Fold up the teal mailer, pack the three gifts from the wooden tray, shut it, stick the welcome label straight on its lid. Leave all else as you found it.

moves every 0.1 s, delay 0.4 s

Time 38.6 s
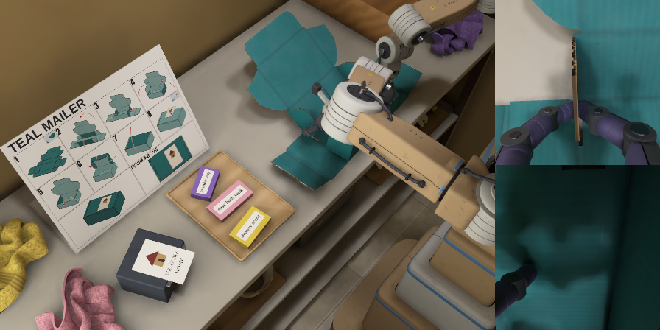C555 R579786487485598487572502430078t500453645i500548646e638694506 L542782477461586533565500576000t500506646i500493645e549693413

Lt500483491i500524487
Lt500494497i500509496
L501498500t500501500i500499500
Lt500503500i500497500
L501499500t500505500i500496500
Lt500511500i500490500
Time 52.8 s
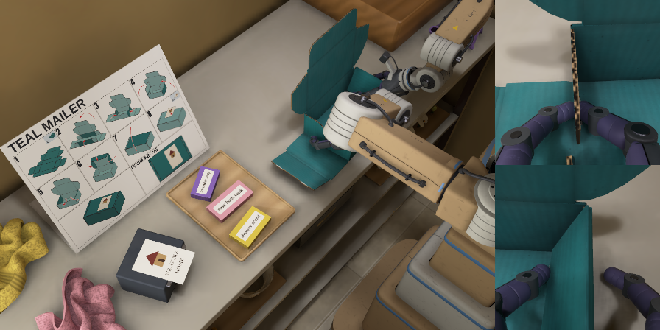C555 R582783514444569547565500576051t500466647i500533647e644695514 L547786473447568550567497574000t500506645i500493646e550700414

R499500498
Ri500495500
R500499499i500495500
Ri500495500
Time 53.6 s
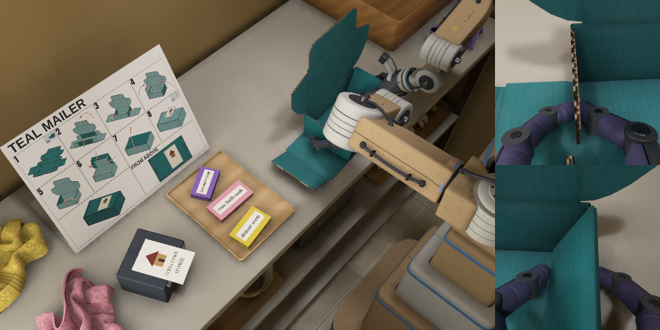C555 R581783514444569547565500576038t500466647i500520647e644695513 L547786473447568550567497574000t500506645i500493646e550700414

R501500501t500524492i500471484
R501499501t500524492i500466481
R501499500t500517494i500468481
R501499499t500518494i500465480
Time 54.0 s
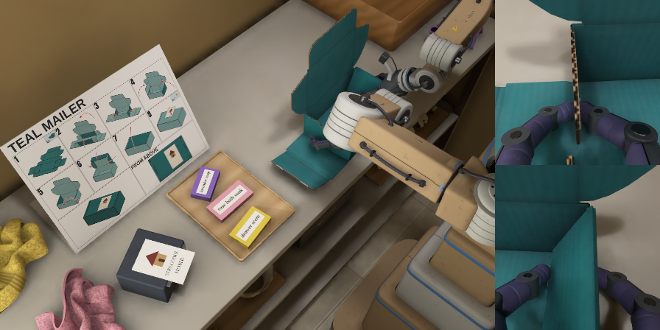C555 R581783514444569547565500576033t500468646i500517647e644695513 L547786473447568550567497574000t500506645i500493646e550700414

R502499499t500511497i500473486
Rt500506499i500479491
R501498499t500509497i500477488
Rt500513495i500474485
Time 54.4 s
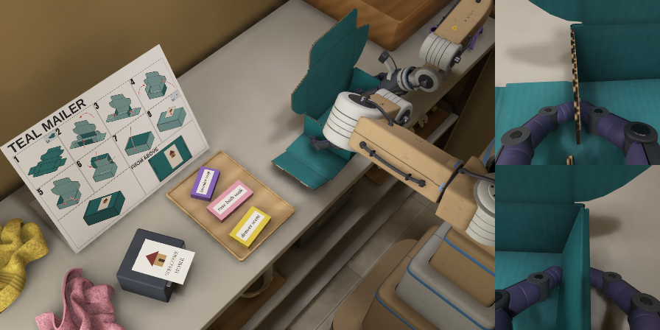C555 R581783515446569548565499576015t500479643i500511645e644695513 L547786473447568550567497574000t500506645i500493646e550700414

Rt500516493i500471482
Rt500513495i500475485
Rt500515494i500472483
Rt500517493i500469480
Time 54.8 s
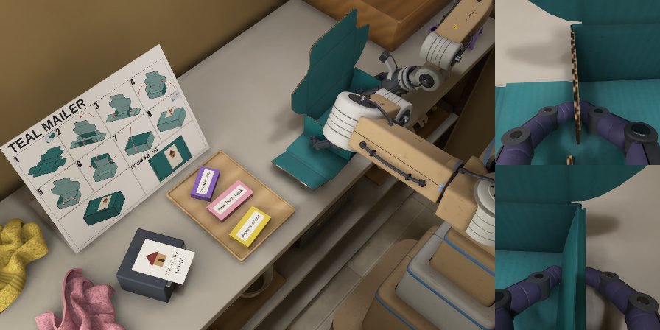C555 R582783515445569547565500576014t500479645i500509645e645695514 L547786473447568550567497574000t500506645i500493646e550700414

R499500498
R499503497502500502500t500520492i500467479e500509502
R499504497503500503500e501513501
R499505496503500503500t500517493e502516500
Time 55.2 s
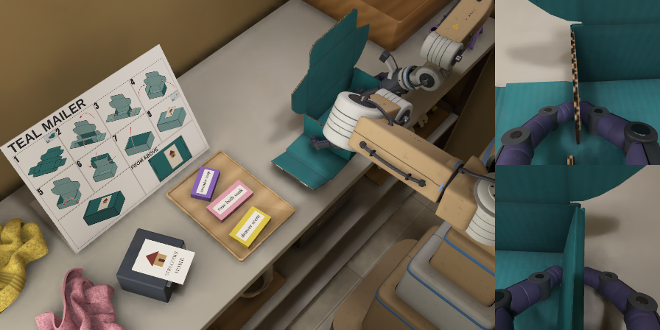C555 R582783515445569547565500576012t500480644i500508645e645694514 L547786473447568550567497574000t500505645i500493646e550700414

R499506495504501504500e498516497
R499508495505501505500t500514493i500470481
R499508495506501505500
R499509494507502505500
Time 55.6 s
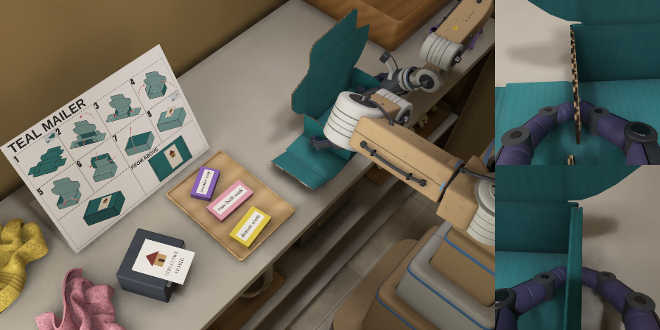C555 R582783516445568549565499576004t500485643i500506644e645697514 L547786473447568550567498574000t500505645i500493646e550700414

hold
R499509494506501505500
hold
hold
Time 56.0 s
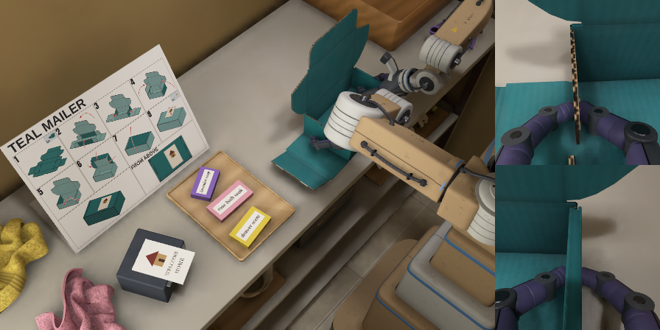C555 R582784516445566551567498575003t500486643i500505644e646699514 L547786473447568550567498574000t500505645i500493646e550700414

Rt500512494i500473484
Rt500509496i500478488
R499509495t500506497i500482490
Rt500504498i500484492
Rt500503499i500486494
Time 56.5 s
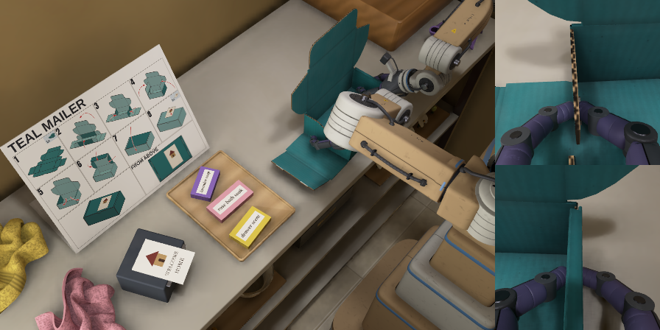C555 R582784516445566551567498575003t500486643i500505644e645699514 L547786473447568550567498574000t500505645i500493646e550700414

Rt500502499i500488494
Rt500501499i500489495
hold
Rt500501500i500492497 Lt500483490i500527484
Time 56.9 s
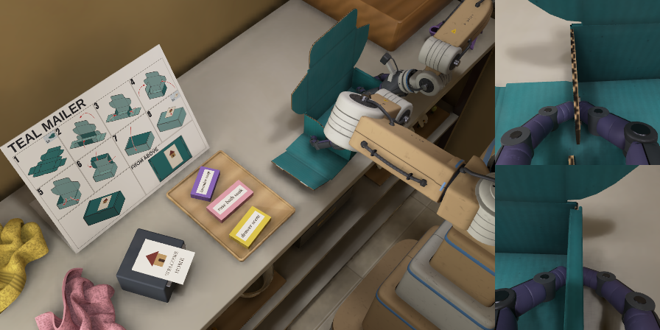C555 R582784516445566551567498574005t500485643i500506644e645700514 L547786473447568550567497574000t500505645i500493646e550700414

R499506495t500501500i500497499 L501507498t500494497i500510496
R499503495t500499500i500501500 L501506498t500501500i500499500
R499501496t500497500i500502500 L501504498t500503500i500497500
R500499496t500494500i500503499 L501502497t500505500i500495500
R501500495503501502500t500482502i500523500 L503492495501499501500t500519501i500482501
R502500495501501499500t500471502i500541499 L504479493501498499500t500525500i500474500
R504499496499501497500t500469502i500540501 L504462489501493492500t500518500i500481500e492473495
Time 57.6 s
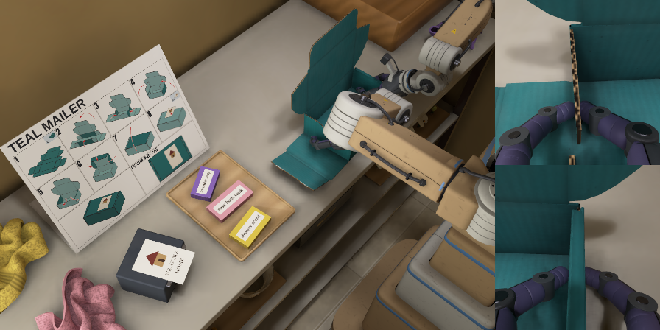C555 R582783516444565551566498575009t500484643i500509645e645700514 L547786473447568550567497574000t500507645i500492646e550700414

R504499496497501495500t500480501i500524501 L501452483500487484500t500506500i500492500e490450491
R504498496495501494500t500492500 L495455477500479479500i500500501e490440482
R504497495494500493500i500502500 L490465474499473475500e486454473
R505498496494500493500 L484479472499468474500e481478468
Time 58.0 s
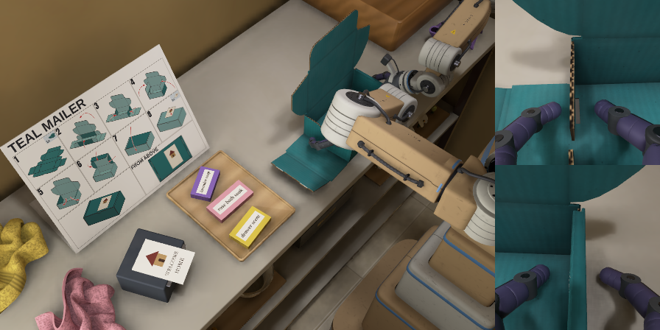C555 R582783514445567551566498575061t500459646i500537646e645700514 L548780471448570549565495576039t500528645i500473646e550698413

R504498496494500493500 L479492472500466476500e480495468
R504498496494500492500 L476498472500465477500
R504497495494500492500 L477499472500465478500
R504497495493500493500 L477500472500465478500
